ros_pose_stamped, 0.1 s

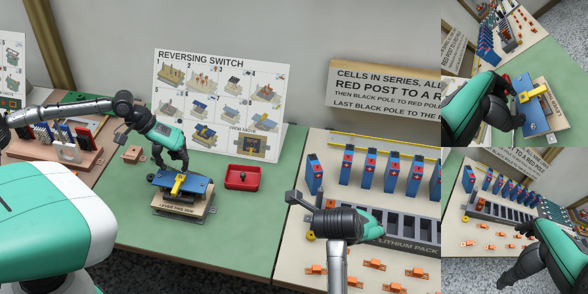R 535 -309 1069, 0 0 -100, 100 0 0, 96, tips 15 -12 123, 21 106 124, 4 106 125, -13 107 122, -28 104 102. L 502 198 991, -1 -3 -100, -56 83 -2, 25, tips 15 -19 124, 15 -74 125, 6 -43 74, -10 -40 66, -21 -39 59. Base. Camera -41 -550 1926, 50 52 -69, 68 -73 -5
right_pose: {position: {x: 0.5348, y: -0.3090, z: 1.0687}, orientation: {x: -0.707, y: -0.707, z: 0.000, w: 0.001}}
right_gripper: {position: 0.0960}
right_thumb: {thumb_x: 0.0149, thumb_y: -0.0120, thumb_z: 0.1231}
right_index: {index_x: 0.0211, index_y: 0.1056, index_z: 0.1242}
right_middle: {middle_x: 0.0039, middle_y: 0.1063, middle_z: 0.1253}
right_ring: {ring_x: -0.0125, ring_y: 0.1067, ring_z: 0.1216}
right_little: {little_x: -0.0282, little_y: 0.1044, little_z: 0.1022}
left_pose: {position: {x: 0.5016, y: 0.1979, z: 0.9909}, orientation: {x: 0.290, y: -0.957, z: 0.012, w: 0.007}}
left_gripper: {position: 0.0245}
left_thumb: {thumb_x: 0.0151, thumb_y: -0.0189, thumb_z: 0.1241}
left_index: {index_x: 0.0153, index_y: -0.0736, index_z: 0.1255}
left_middle: {middle_x: 0.0063, middle_y: -0.0433, middle_z: 0.0741}
left_ring: {ring_x: -0.0100, ring_y: -0.0402, ring_z: 0.0658}
left_little: {little_x: -0.0210, little_y: -0.0392, little_z: 0.0595}
base: {forward: 0.0000, left: 0.0000, turn_left: 0.000}

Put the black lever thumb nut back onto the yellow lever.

right_pose: {position: {x: 0.5348, y: -0.3085, z: 1.0687}, orientation: {x: -0.707, y: -0.707, z: 0.000, w: 0.000}}
left_pose: {position: {x: 0.5018, y: 0.2388, z: 0.9762}, orientation: {x: 0.425, y: -0.905, z: 0.011, w: 0.009}}
left_gripper: {position: 0.0229}
left_thumb: {thumb_x: 0.0154, thumb_y: -0.0198, thumb_z: 0.1241}
left_index: {index_x: 0.0150, index_y: -0.0735, index_z: 0.1254}
left_middle: {middle_x: 0.0063, middle_y: -0.0435, middle_z: 0.0738}
left_ring: {ring_x: -0.0101, ring_y: -0.0399, ring_z: 0.0650}
left_little: {little_x: -0.0215, little_y: -0.0393, little_z: 0.0588}
base: {forward: 0.0000, left: 0.0001, turn_left: 0.000}
